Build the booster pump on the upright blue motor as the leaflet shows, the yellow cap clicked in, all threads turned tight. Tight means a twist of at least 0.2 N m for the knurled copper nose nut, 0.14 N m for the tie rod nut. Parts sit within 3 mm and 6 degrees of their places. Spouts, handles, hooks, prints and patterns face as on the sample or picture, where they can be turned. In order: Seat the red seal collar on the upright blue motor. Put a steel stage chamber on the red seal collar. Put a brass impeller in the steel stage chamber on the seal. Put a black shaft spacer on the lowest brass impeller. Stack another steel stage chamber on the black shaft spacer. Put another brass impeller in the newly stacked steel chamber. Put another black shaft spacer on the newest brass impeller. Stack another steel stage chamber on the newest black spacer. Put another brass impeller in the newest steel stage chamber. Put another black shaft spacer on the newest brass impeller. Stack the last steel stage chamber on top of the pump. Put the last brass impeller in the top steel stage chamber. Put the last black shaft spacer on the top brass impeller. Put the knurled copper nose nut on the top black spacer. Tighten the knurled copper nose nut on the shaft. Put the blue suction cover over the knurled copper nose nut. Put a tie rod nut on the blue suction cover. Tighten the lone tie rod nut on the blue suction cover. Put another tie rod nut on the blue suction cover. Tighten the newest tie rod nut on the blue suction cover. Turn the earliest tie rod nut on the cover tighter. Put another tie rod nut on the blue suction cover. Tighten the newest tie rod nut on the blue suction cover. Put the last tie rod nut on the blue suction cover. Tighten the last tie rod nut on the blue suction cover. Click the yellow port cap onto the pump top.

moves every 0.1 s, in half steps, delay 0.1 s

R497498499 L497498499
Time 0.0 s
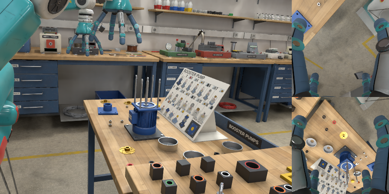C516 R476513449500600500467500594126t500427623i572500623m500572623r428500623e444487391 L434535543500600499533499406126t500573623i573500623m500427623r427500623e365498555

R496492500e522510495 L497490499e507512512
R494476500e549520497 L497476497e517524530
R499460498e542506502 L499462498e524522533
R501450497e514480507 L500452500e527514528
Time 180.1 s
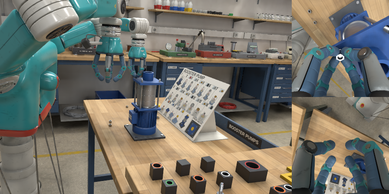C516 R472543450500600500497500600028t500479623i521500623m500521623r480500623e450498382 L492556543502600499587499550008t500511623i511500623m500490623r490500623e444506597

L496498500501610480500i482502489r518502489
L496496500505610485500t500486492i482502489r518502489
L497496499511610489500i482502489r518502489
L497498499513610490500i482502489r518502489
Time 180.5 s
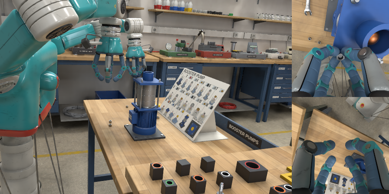C516 R472543451500600500497500600028t500479623i521500623m500521623r480500623e450498382 L492556543512599494595487471008t500511623i511500623m500490623r490500623e442510603

L497496499512610493500i482502489r518502489e503508501
L497496499512610493500i481502489r518502490
L497496499514610492500i481502489r518502490
L497496499514610492500i481502489r518502490
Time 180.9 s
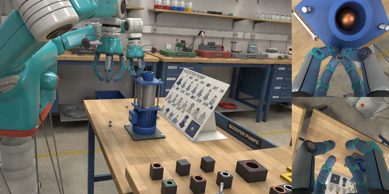C516 R472543450500600500497500600028t500479623i521500623m500521623r480500623e450498382 L492556543512599494542489410008t500511623i512500623m500489623r490500623e443513603

L497498499514612492500i481502488r517502490
L497498499512612493500i481502488r517502490
L497496499512610493500i481502488r517502490
L497496499512610493500i480502488r517502490e501506502
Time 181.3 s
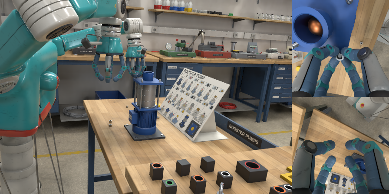C516 R472543450500600500497500600028t500479623i521500623m500521623r480500623e449498382 L492556543512599494461499408008t500511623i512500623m500489623r490500623e444516604

L497498499514610492500i481502488r517502490
L497498499514610492500i481502488r517502490
L497496499511604491500t500490494i485502491m500515491r513502492
L497496499505564491500t500497499i495501498m500505498r505501498
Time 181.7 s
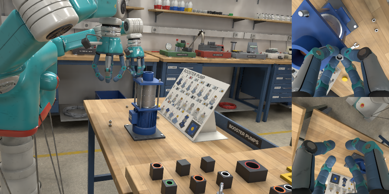C516 R472543450500600500497500600028t500479623i521500623m500521623r480500623e449498382 L492556543512599494404510476008t500510622i512500623m500489623r490500623e445518604

L497494497500514494500t500501500i501500500m500499500r499500500
L495494498490456497500t500502500i502500500m500498500r498500500
L497494499484408502500t500504500i504500500m500497499r498500499
L498496501481386508500t500505500i505500500m500497499r498500499e493484503
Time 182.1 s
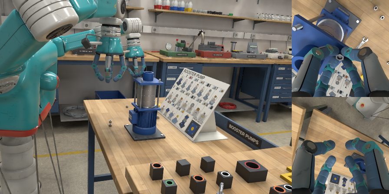C516 R472543450500600500497500600028t500479623i521500623m500521623r480500623e449498382 L492556543515599492403513480012t500512623i513500623m500486624r487500624e444518605

L497496499480382510500t500506500i507500500m500494499r493500499
L497496499480384510500t500505500i505500500m500495500r494500500
L498498501480382510500t500501500i501500500m500499500r498500500
L501498502482382509500
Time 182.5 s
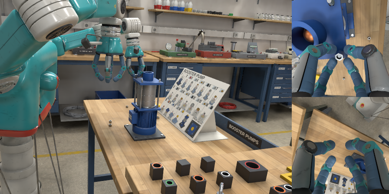C516 R472543450500600500497500600028t500479623i521500623m500521623r480500623e450498382 L492556543516598492462498407024t500518623i517500623m500481623r482500623e443515606

L500498500482384509500
L498496501480382510500
L496496502480382510500e494484500
L498498501480382510500
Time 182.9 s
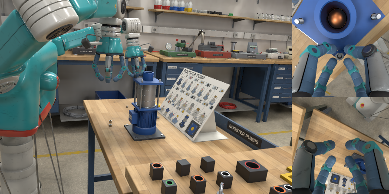C516 R472543450500600500497500600028t500479623i521500623m500521623r480500623e449498382 L492556543516598492548485413021t500517623i518500623m500483623r483500623e442513605

L497498499480384510500
L497498499480384510500
L497496499482384509500
L498496501482384509500e494482496
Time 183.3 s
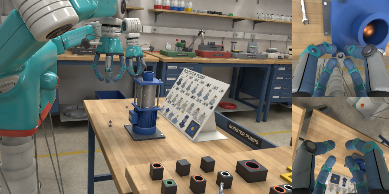C516 R472543450500600500497500600028t500479623i521500623m500521623r480500623e450498382 L492556543516598492595482473021t500517623i518500623m500483623r483500623e441511605

L499496498480382510500
L500498500480382510500
L498498501480384510500t500497500i496500500m500504500r503500500
L498498501483382511500t500496500i495500500r504500500
